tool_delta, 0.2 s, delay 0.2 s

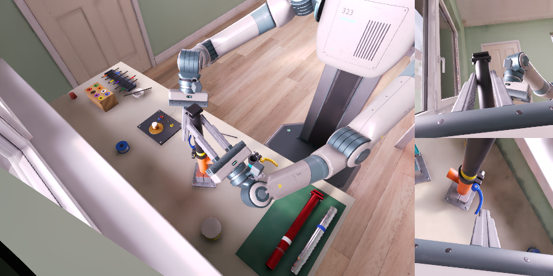R -131 639 515, -17 85 -50, -96 -26 -13, 0. L -70 483 438, -60 -49 63, 73 0 69, 31. Camera 786, -6 78 62, 100 8 0

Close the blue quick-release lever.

R502459489500500500501 L501500500500500500469
